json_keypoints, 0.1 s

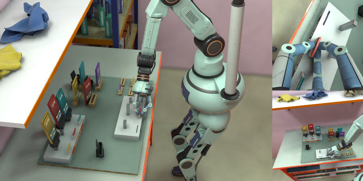R 361 218 61, 20 60 -78, 97 -23 7, 6, tips 0 -16 145, 7 4 146, -8 4 145. Base. Camera 514 1472 1231, -9 -77 -63, -99 11 0
{"arm": {"points": [336.9, 145.8, 154.4, 348.0, 220.8, 60.4, 373.5, 214.7, 62.2], "thumb": [0.0, -15.8, 145.2], "index": [7.5, 4.2, 146.0], "middle": [-8.1, 3.9, 145.0]}, "base": [0.0, 0.0, 0.000]}

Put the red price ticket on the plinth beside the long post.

{"arm": {"points": [337.0, 145.8, 154.5, 346.1, 221.3, 60.5, 375.5, 214.3, 62.6], "thumb": [0.0, -16.9, 144.9], "index": [11.2, 6.2, 146.3], "middle": [-11.0, 5.9, 145.5]}}
